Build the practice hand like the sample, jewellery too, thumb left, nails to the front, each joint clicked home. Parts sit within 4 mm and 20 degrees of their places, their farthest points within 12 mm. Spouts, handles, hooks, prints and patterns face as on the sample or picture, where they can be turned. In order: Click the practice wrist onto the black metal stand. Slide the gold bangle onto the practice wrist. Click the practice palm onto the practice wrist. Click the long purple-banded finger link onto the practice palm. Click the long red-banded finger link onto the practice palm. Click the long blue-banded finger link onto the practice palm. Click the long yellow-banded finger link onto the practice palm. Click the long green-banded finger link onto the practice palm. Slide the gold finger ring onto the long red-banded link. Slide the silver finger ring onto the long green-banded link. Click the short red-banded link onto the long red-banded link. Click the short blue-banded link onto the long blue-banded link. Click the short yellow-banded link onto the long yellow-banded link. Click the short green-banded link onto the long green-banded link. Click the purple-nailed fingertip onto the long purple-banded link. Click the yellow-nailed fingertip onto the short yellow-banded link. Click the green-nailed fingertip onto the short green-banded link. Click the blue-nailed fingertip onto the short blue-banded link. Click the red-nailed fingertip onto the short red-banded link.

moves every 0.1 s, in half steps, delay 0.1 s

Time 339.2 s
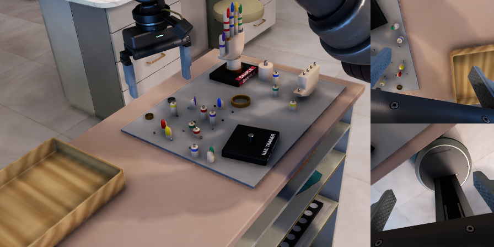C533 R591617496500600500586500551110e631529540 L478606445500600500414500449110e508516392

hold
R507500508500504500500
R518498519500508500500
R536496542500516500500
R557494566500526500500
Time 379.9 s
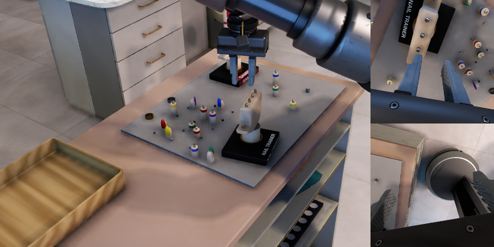C533 R637613544500600500598500479110e696528556 L522629485500600501405500531029e492542433

L436560581500468500500e504538558
L441572577501468502500
L447578568501468502500
L457588553501470502500
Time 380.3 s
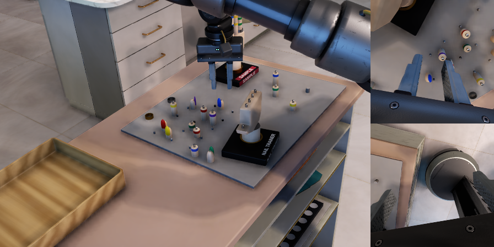C533 R637613544500600500598500479110e696528556 L510641501500600500401500510029e493549444

L468592540501472502500
L481578523501480502500
L493554511503486501500
L498526501
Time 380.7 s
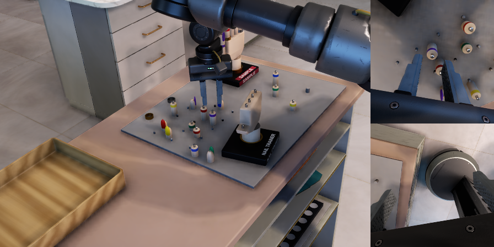C533 R636613544500600500598500479110e696528556 L504657508500600499400500493029e493561453

hold
hold
hold
hold
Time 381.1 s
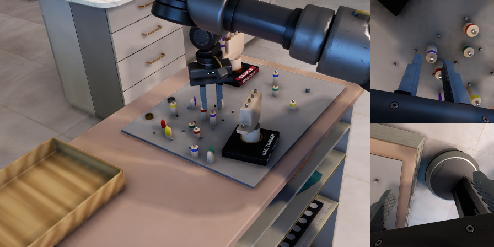C533 R637613544500600500598500479110e696528556 L504659508500600501400500491029e492563453

L501508502
L500520500e503506510
L500536500
L500546500
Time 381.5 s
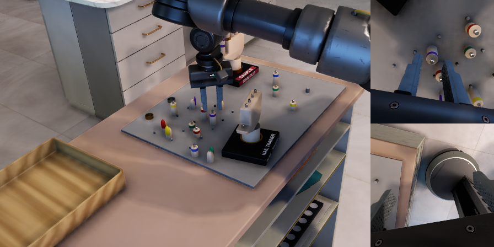C533 R637613544500600500598500479110e696528556 L504661508500600500400500491029e492564454

L502544499
L499530498
L499514498500500500500
L500504500
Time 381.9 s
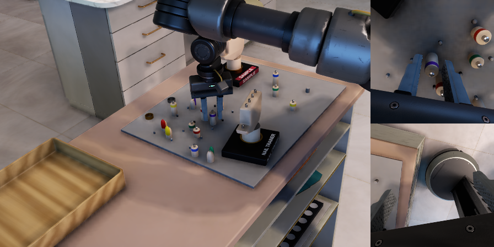C533 R637613544500600500598500479110e696528556 L504669508500600500400500491029e492569456

hold
L500500500500500500471
hold
hold
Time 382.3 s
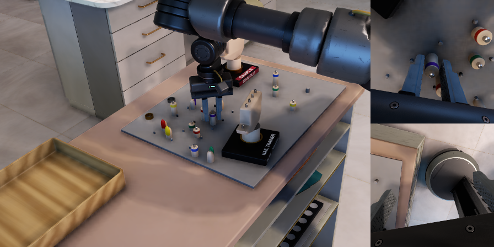C533 R637613544500600500598500479110e696528556 L504669508500600500400500491017e492569456

hold
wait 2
L502486499
L502470499
L502440496500506500500
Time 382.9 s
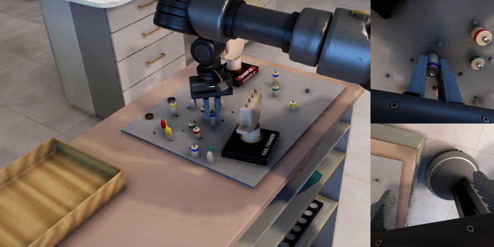C533 R637613544500600500598500479110e696528556 L504668508500600500400500491015e492569456

L506418490500514500500
L509402476500520500500e500430465
L515400459498522501500
L522406443497524499500
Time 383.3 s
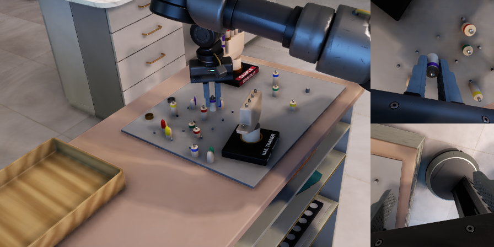C533 R637613544500600500598500479110e696528556 L505654506500600501400500499015e492559451

L527414431499524498500
L528424421499524498500
L531430415500524500500
L534438411498524501500e497460423
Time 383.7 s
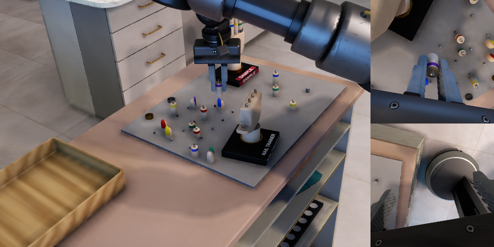C533 R637613544500600500598500479110e696528556 L510637493500600501401500515015e491548438

L535446410497524499500e507446422
L535456413497522499500e508454423
L533466418499520498500
L527486431499516498500
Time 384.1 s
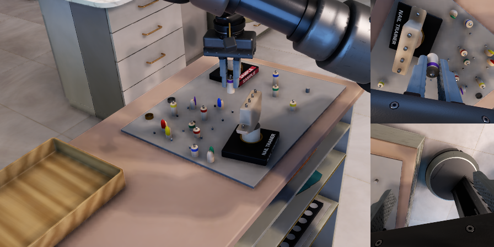C533 R637613544500600500598500479110e696528556 L516625476499600501405499531015e491539422

L520508447499514498500
L510540466497510499500
L507560484498508501500
L504558495
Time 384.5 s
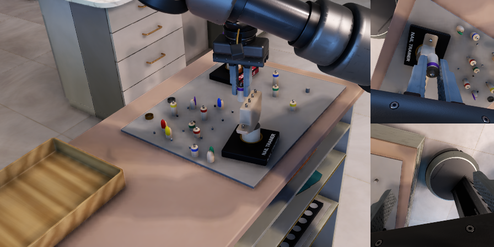C533 R637613544500600500598500479110e696528556 L521626464500600500408500540015e490541414

L502542499
L500522500
hold
hold
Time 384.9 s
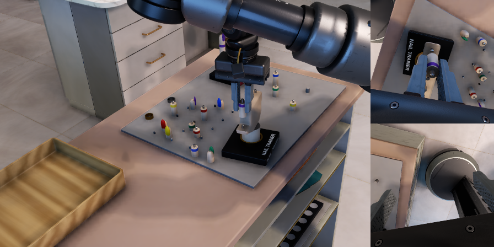C533 R637613544500600500598500479110e696528556 L521635464499600500409500542015e488546417

hold
L500500500
L500508500
L500522500e497504506
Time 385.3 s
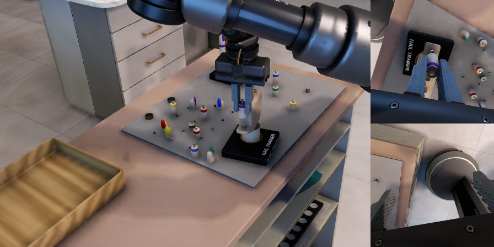C533 R637613544500600500598500479110e696528556 L521636464499600500409499542015e488546417

L502528499
L500524500
L500518500
L500514500
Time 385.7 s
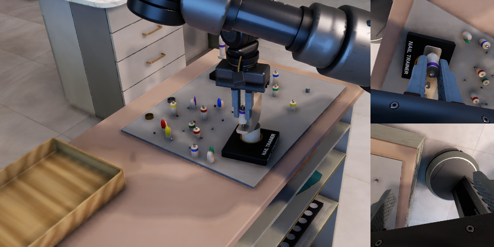C533 R637613544500600500598500479110e696528556 L521640464499600500409499542015e487548419

L501512497
L499512498
L500512500
hold
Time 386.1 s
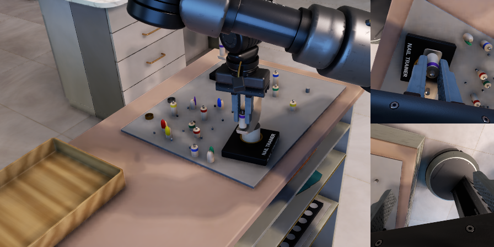C533 R637613544500600500598500479110e696528556 L521643464499600500409499542015e486550420

hold
L498510501
L496518500
L496524500
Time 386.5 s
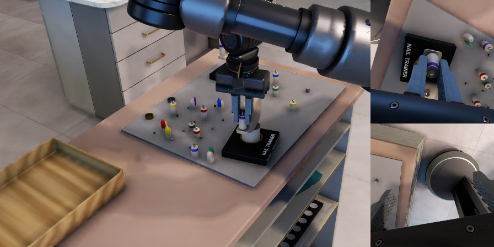C533 R637613544500600500598500479110e696528556 L521643464499600500409499542015e486550420

L496530500
L496532500
hold
L496526500499502498500
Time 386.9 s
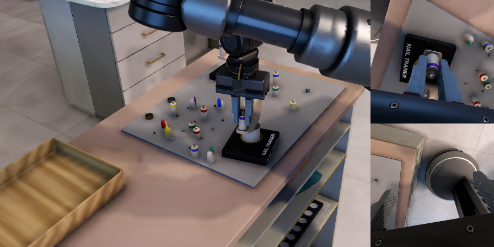C533 R637613544500600500598500479110e696528556 L521644464499600500409499541016e486551420

hold
hold
hold
L497514499
L499504498
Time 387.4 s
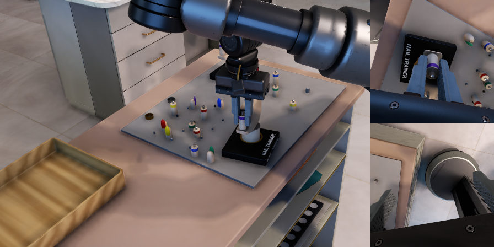C533 R637613544500600500598500479110e696528556 L521644464500600500409499542016e486552420

L502500499
L502496499
hold
hold
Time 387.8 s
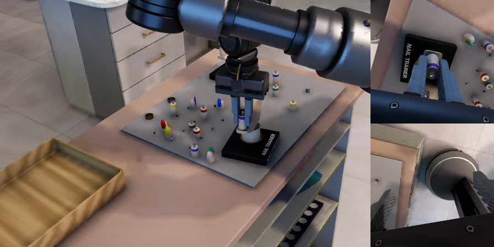C533 R636613544500600500598500479110e696528556 L521644464500600500409500542016e486551420

L502496499500500500510
hold
hold
hold
L502498499
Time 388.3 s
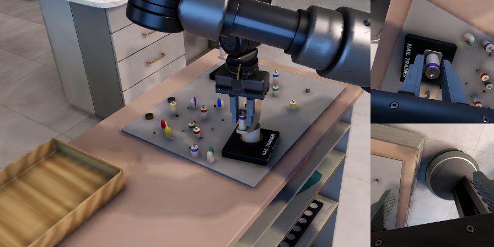C533 R637613544500600500598500479110e696528556 L521644464500600500409500542026e486551420

L500486500
L500466500
L500436500
L499418503e520448474
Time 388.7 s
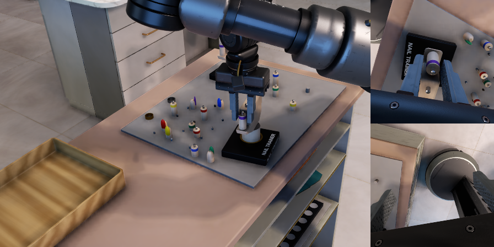C533 R636613544500600500598500479110e696528556 L521641464500600500409500542026e487549419

L489434525
L476466551500500500492
L463508580
L455536598
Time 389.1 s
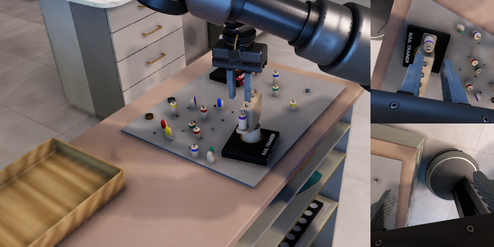C533 R637613544500600500598500479110e696528556 L519628468500600501409500542026e489542417

L452552604e507520591
L454554603
L456552602501500502500
L456552602
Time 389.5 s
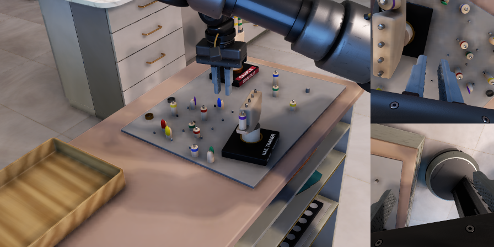C533 R636613544500600500598500479110e696528556 L510636488500600500409501542018e491545434

L454554599
L459558591
L466562573
L475564556e511556554
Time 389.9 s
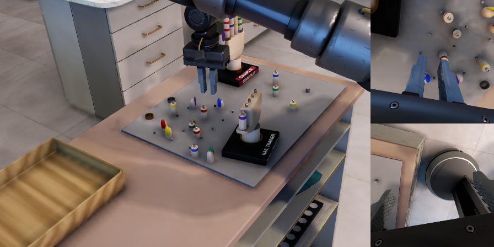C533 R637613544500600500598500479110e696528556 L502647507500600499409501542018e494553451

L484558532
L493546516
L498526504
hold
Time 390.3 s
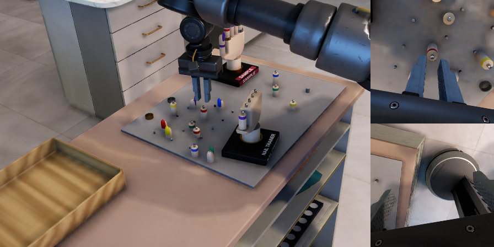C533 R637613544500600500598500479110e696528556 L498658515500600500409500542018e495562459

L500500500
hold
hold
L500508500
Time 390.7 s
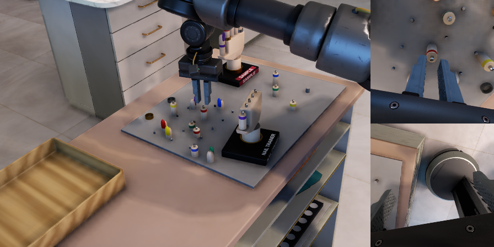C533 R637613544500600500598500479110e696528556 L498659515500600500409500542018e495563459

L500516500
L502522499
L500522500
L499514498
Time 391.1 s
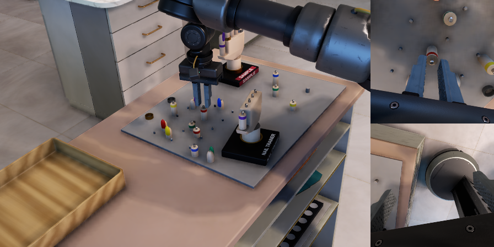C533 R637613544500600500598500479110e696528556 L498662515500600500409500542018e495564459

L499506498
hold
L500500500500500500482
hold
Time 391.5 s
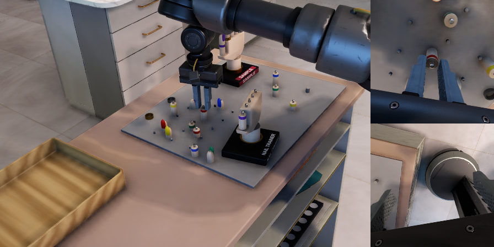C533 R637613544500600500598500479110e696528556 L498663515500600500409500542018e495566460

hold
hold
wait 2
L502484499
L503464498
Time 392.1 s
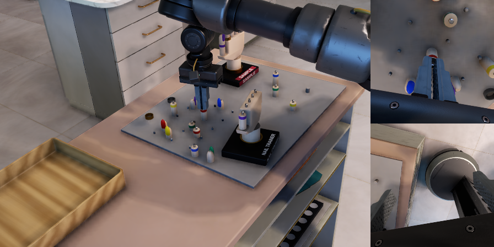C533 R637613544500600500598500479110e696528556 L498663515500600500409500542005e495566460

L506432490
L514410476
L524396458e494430450
L535400440e492432440
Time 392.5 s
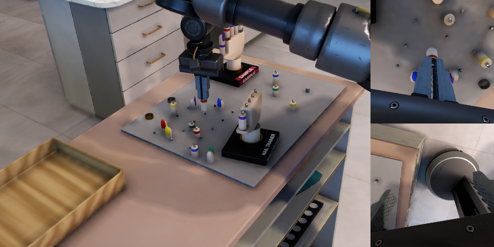C533 R637613544500600500598500479110e696528556 L499652513500600500409500542005e494559456

L542410425e491440429
L548422416e488452424
L551434410e494448422
L553442404e501446423
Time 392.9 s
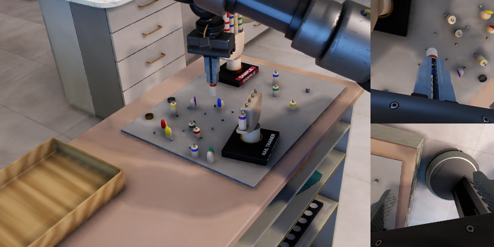C533 R637613544500600500598500479110e696528556 L507634499499600501409499542005e493547442

L556448402e503454422
L556454405e500468426
L548462416e499478436
L538470431e500484449
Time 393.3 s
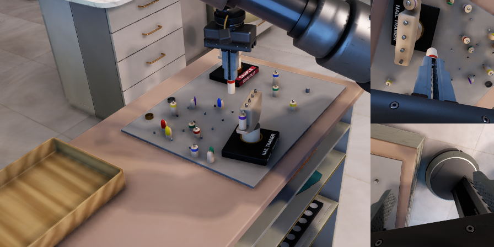C533 R637613544500600500598500479110e696528556 L518623481499600501409499542005e493538427

L526480453e502488464
L518488471
L508496486
L504498495
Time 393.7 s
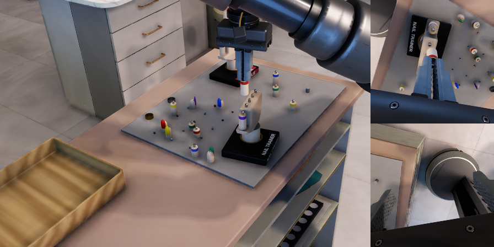C533 R637613544500600500598500479110e696528556 L523619470500600500409499542005e493535419

hold
hold
L500516500
L502532499
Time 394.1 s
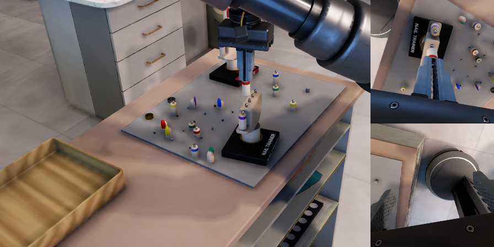C533 R637613544500600500598500479110e696528556 L524619470500600500409500542005e493535418

L502534499
L500524500
L500516500
L500514500
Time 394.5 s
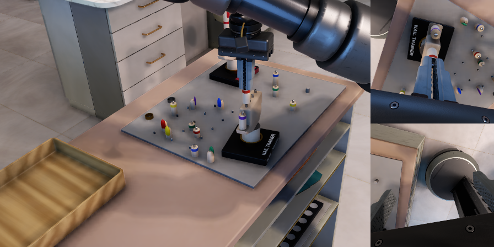C533 R637613544500600500598500479110e696528556 L524624470500600500409500542005e491538420

L500514500
L500512500
L500508500
hold
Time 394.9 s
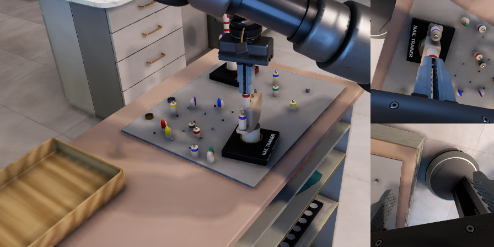C533 R637613544500600500598500479110e696528556 L524627470500600500409500542005e491540421

hold
L498512501
L496520500
L494526501
L494532501
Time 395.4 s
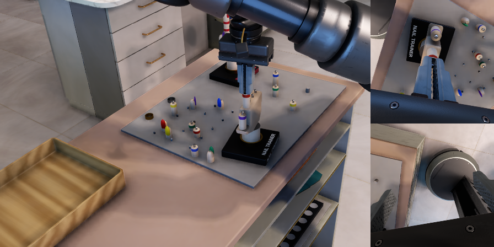C533 R637613544500600500598500479110e696528556 L524627470499600500409499542005e490540422

L494532501
hold
hold
L497516502
L498506501
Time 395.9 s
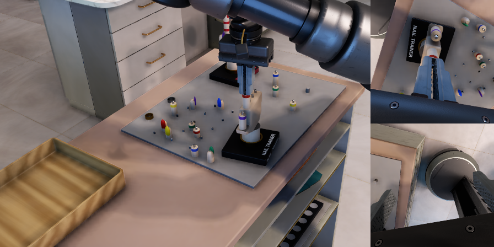C533 R637613544500600500598500479110e696528557 L524627470500600501409499542005e490541421

L500500500
L502498499
hold
hold
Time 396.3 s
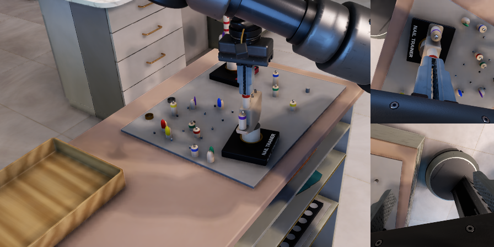C533 R637613544500600500598500479110e696528556 L524627470500600500409500542005e490541421

hold
L500498500500500500510
hold
hold
hold
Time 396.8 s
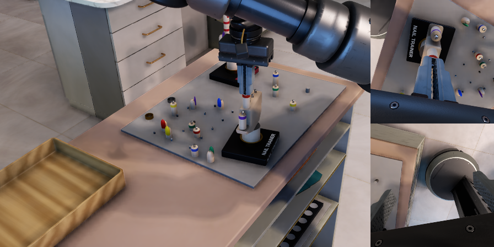C533 R637613544500600500598500479110e696528556 L524627470500600500409500542006e490541421

L500496500
L500484500
L503474505e510478497
L514474531e518470527
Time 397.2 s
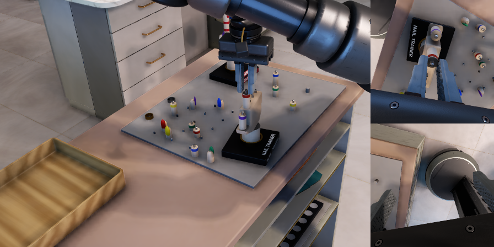C533 R637613544500600500598500479110e696528556 L524626470500600500409500542015e491540421

L526484564500500500503
L535504591
L538524605
L540536611
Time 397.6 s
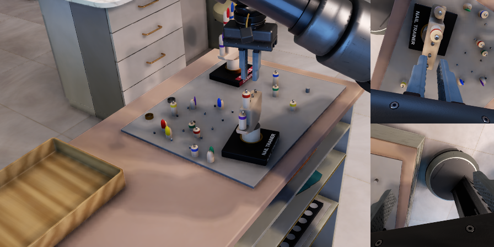C533 R637613544500600500598500479110e696528556 L528623480500600500409500542018e495535432

L540538608e543514616
L542538607e549518611
L541538606e552522604
L540538608
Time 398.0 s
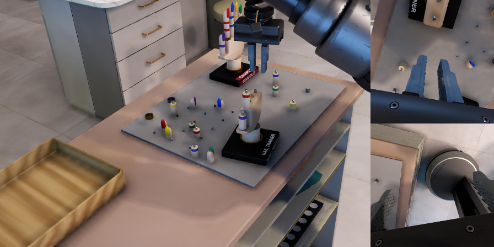C533 R637613544500600500598500479110e696528556 L536630502500600500409500542018e503538455

L540538611
L540538608
L540538608
L540536608
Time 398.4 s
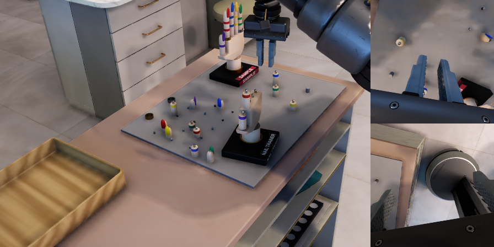C533 R637613544500600500598500479110e696528556 L544637523500600499409500542018e514544474

L539536607e584540580
L536538602e588536571
L533542592e583544563
L526548575
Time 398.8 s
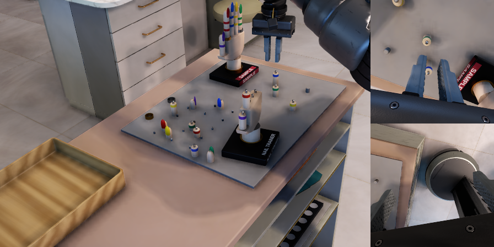C533 R637613544500600500598500479110e696528556 L552645544500600499409500542018e531552490

L519554556
L509550532
L503540517
L499524505
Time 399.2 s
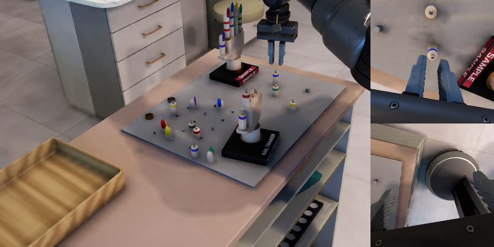C533 R637613544500600500598500479110e696528556 L557655556500600500409500542018e543562499

L498508501
hold
hold
hold
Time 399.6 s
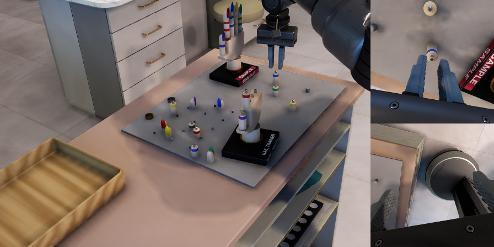C533 R637613544500600500598500479110e696528556 L557658557500600500409500542018e543565499

L499508498
L499516498
L501524497
L500522500
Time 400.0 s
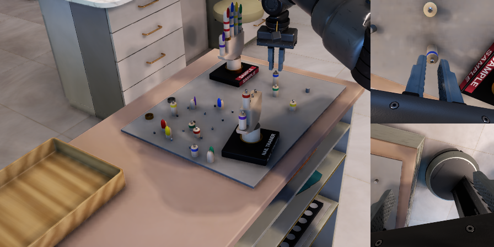C533 R637613544500600500598500479110e696528556 L556660556500600500409500542018e543565500

L500514500
hold
hold
L500500500500500500482
hold
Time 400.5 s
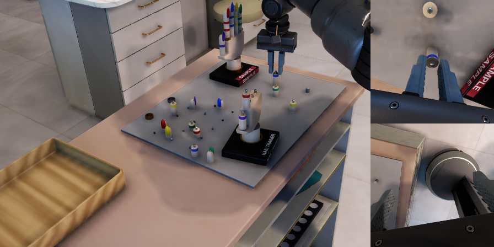C533 R637613544500600500598500479110e696528556 L557662556500600500409500542018e543568500

hold
hold
hold
hold
L501484497
